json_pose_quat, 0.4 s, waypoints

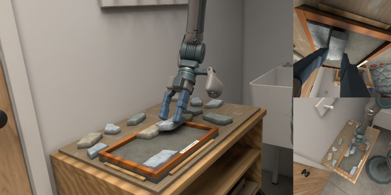R 491 147 77, -4 60 -80, -100 3 7, 41. Base. Camera 2 836 397, 63 -72 -27, -77 -64 -9
{"arm": {"position": [0.491, 0.147, 0.077], "rotation": [0.202, -0.653, 0.688, 0.242], "gripper": 0.041}, "base": [0.000, 0.000, 0.000]}

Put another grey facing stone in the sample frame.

{"arm": {"position": [0.489, 0.146, 0.060], "rotation": [0.249, -0.670, 0.671, 0.195], "gripper": 0.032}, "base": [0.000, 0.001, 0.000]}
